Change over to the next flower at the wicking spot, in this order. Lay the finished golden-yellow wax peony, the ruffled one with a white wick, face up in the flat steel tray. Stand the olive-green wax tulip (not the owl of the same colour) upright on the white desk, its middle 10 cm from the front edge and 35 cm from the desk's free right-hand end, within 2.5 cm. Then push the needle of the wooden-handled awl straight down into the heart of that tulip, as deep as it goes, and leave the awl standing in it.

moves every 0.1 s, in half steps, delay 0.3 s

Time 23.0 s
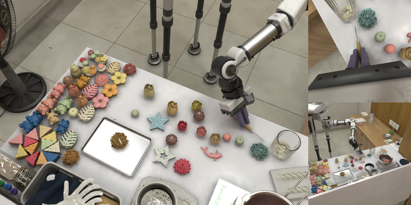C557 R575724371539582457425500434010e619655455

R480398509510500510500
R464402518516500515500
R447412525521500518500
R433428531525500521500
R427444533528500523500
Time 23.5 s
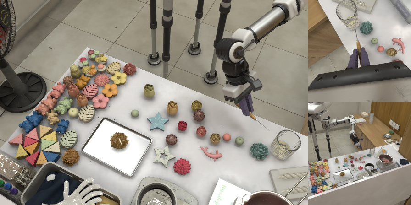C557 R572701373533587463426500433010e618645457

R429458532530500526500
R430468530530500528500
R432474528528500527500
R432476528528500525500
R432476526530500526500
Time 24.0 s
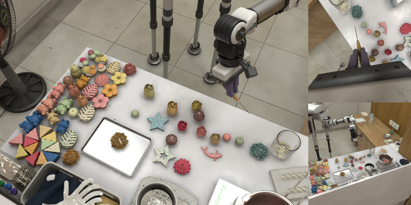C557 R554687381513598485425500434010e611642453

R434478527530500526500
R436478525530500526500
R437480523528500525500e469502482
R437482521528500525500e468500484
R439482521528500525500
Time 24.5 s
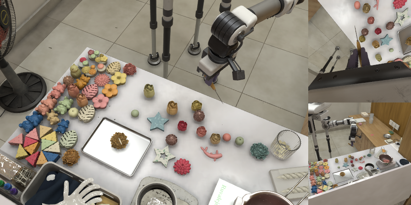C557 R537681388491599510425500434010e603646446

R439486521530500526500
R440488519530500526500
R440488519530498528500
R440488519530498528500
R440492519528500525500
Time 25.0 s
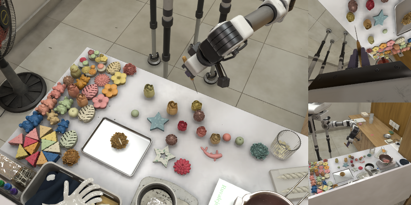C557 R522677394470589535425500434010e594649441

R433494522528500525500
R428502526526500525500
R421512530524500523500
R423530531519500516500
R434550529512500510500
